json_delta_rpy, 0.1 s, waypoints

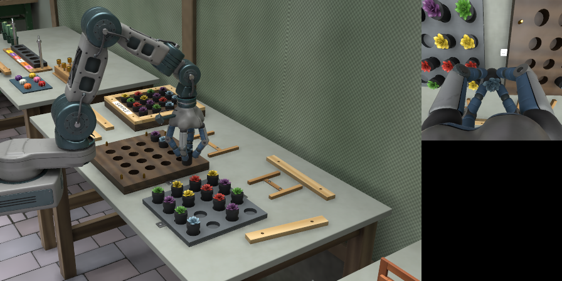R 562 -21 115, 0 0 -100, 50 87 0, 33, tips 0 -26 158, 27 0 158, 0 27 157, -25 0 158. Base. Camera 87 -1547 894, 31 85 -42, 94 -34 1

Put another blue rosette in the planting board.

{"arm": {"position": {"x": 1.7, "y": 31.8, "z": 0.0}, "rotation": {"roll": 0.4, "pitch": 0.2, "yaw": 0.1}, "grip": 0.11, "thumb": {"thumb_x": 0.0, "thumb_y": 7.3, "thumb_z": -2.9}, "index": {"index_x": -11.9, "index_y": 0.0, "index_z": -4.7}, "middle": {"middle_x": 0.0, "middle_y": -8.8, "middle_z": -3.8}, "ring": {"ring_x": 11.9, "ring_y": 0.0, "ring_z": -5.0}}}
